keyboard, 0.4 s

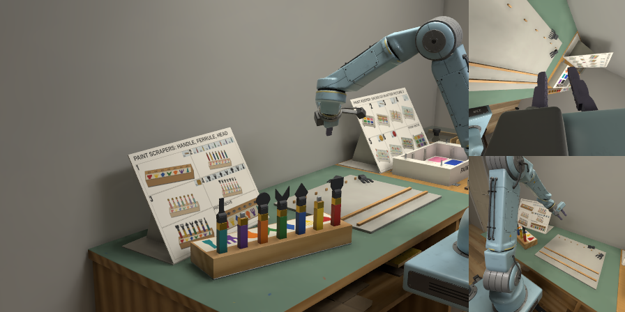R 286 421 1884, 8 73 67, -21 -65 73, 30. Base. Camera 1526, 0 26 97, 100 0 0

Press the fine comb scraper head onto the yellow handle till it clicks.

> d30 f44 w94 k5 q10 l19
